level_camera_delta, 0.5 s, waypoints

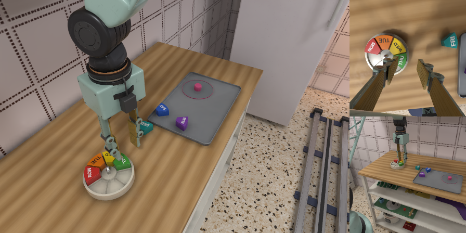R -134 516 422, 0 100 0, 69 0 72, 54. Camera 611, 1 69 72, 100 -1 0

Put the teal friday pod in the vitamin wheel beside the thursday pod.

R546516637500453499500
